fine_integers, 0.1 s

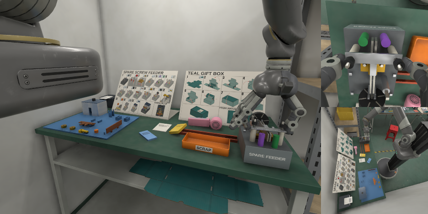R 492 -428 923, -1 1 -100, -8 100 1, 91, tips 0 -60 176, 30 103 174, 0 54 178, -30 95 176. Base. Camera -99 -325 1130, 87 40 -27, 42 -91 -1
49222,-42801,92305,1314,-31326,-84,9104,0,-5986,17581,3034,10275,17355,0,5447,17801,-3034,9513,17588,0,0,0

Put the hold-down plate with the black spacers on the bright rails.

49230,-42776,92251,1316,-31323,-82,7633,0,-5126,17591,3034,10810,16988,0,4198,17726,-3034,9486,17599,3,-5,1
